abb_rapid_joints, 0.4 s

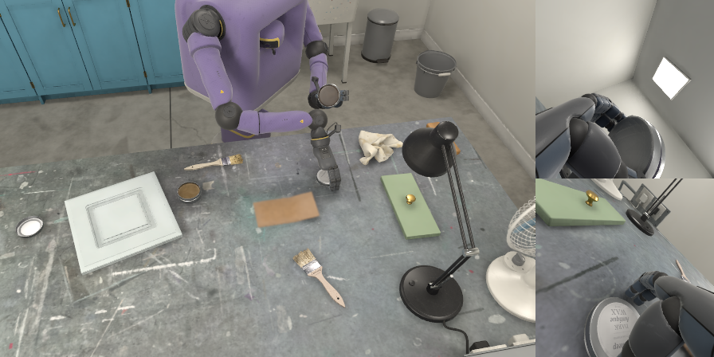R joints 52 32 -63 82 20 -82 84, 577 -264 914, 0 1 -100, 79 -61 0, 83, tips 18 -17 101, 26 97 103, 7 97 103. L joints 33 4 -67 76 57 45 64, 469 -103 1109, 12 -84 53, -93 -29 -24, 69, tips 17 0 106, 26 -84 107, 7 -84 107. Torso joints 438. Camera 1020 -1233 2010, -40 56 -73, 81 58 -1
T_ROB_R: MoveAbsJ [52.3,31.7,-63.5,82.0,19.9,-82.0,84.1], vmax, fine, tool0;
T_ROB_R: g_MoveTo 82.6;
T_ROB_R: Set_thumb [18.2,-16.6,101.4];
T_ROB_R: Set_index [26.3,97.4,103.3];
T_ROB_R: Set_middle [7.2,97.4,103.3];
T_ROB_L: MoveAbsJ [33.2,4.3,-66.7,75.9,57.2,44.7,64.4], vmax, fine, tool0;
T_ROB_L: g_MoveTo 69.3;
T_ROB_L: Set_thumb [17.2,0.4,106.0];
T_ROB_L: Set_index [26.3,-84.5,106.8];
T_ROB_L: Set_middle [7.2,-84.5,106.8];
Set_torso [438.2];

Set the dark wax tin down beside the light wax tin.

T_ROB_R: MoveAbsJ [54.3,33.1,-61.7,87.0,21.8,-87.3,82.9], vmax, fine, tool0;
T_ROB_R: Set_thumb [16.9,-15.6,101.4];
T_ROB_R: Set_index [26.3,97.6,103.1];
T_ROB_R: Set_middle [7.2,97.8,103.5];
T_ROB_L: MoveAbsJ [33.2,4.3,-66.7,75.9,57.2,44.7,64.3], vmax, fine, tool0;
T_ROB_L: g_MoveTo 54.3;
T_ROB_L: Set_thumb [22.0,-54.6,93.0];
T_ROB_L: Set_index [26.3,-42.3,96.8];
T_ROB_L: Set_middle [7.2,-60.3,104.8];
